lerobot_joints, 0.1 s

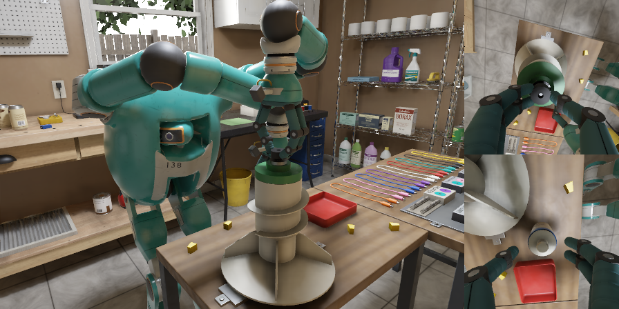R joints 133 19 -96 87 -72 70 91, 407 135 124, -1 0 -100, -100 0 1, 72, tips 0 -45 145, 12 44 146, -12 44 146. L joints 127 38 -72 71 -78 101 -104, 551 12 288, -1 1 -100, -98 -21 1, 22, tips 0 20 145, 12 -20 146, -12 -18 146. Torso joints 388. Base. Camera 993 -393 459, -80 53 -29, 56 83 -3
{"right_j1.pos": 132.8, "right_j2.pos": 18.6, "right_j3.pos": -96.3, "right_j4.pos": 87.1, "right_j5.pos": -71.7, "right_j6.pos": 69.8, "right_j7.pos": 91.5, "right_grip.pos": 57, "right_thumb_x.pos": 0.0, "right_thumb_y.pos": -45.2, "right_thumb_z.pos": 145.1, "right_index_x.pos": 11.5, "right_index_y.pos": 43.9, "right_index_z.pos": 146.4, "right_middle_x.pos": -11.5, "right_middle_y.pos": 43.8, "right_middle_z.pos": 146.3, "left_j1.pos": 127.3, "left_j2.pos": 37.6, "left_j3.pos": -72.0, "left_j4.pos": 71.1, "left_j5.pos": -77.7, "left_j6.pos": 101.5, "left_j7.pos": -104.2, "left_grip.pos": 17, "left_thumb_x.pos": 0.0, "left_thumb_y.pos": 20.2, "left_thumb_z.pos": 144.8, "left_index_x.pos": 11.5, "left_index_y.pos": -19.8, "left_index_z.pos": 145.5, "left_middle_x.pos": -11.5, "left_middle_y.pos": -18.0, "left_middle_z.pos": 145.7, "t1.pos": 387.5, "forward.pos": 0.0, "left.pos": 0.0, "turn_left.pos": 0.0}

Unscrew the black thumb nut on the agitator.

{"right_j1.pos": 132.7, "right_j2.pos": 18.7, "right_j3.pos": -96.3, "right_j4.pos": 87.1, "right_j5.pos": -71.7, "right_j6.pos": 69.8, "right_j7.pos": 91.4, "right_grip.pos": 58, "right_thumb_x.pos": 0.0, "right_thumb_y.pos": -45.7, "right_thumb_z.pos": 145.0, "right_index_x.pos": 11.5, "right_index_y.pos": 44.8, "right_index_z.pos": 146.4, "right_middle_x.pos": -11.5, "right_middle_y.pos": 44.0, "right_middle_z.pos": 146.3, "left_j1.pos": 128.1, "left_j2.pos": 37.3, "left_j3.pos": -73.4, "left_j4.pos": 70.3, "left_j5.pos": -76.7, "left_j6.pos": 100.5, "left_j7.pos": -75.2, "left_grip.pos": 6, "left_thumb_x.pos": 0.0, "left_thumb_y.pos": 5.2, "left_thumb_z.pos": 138.8, "left_index_x.pos": 11.5, "left_index_y.pos": -7.9, "left_index_z.pos": 142.5, "left_middle_x.pos": -11.5, "left_middle_y.pos": -8.0, "left_middle_z.pos": 142.7, "t1.pos": 387.6, "forward.pos": 0.0, "left.pos": -0.1, "turn_left.pos": 0.0}
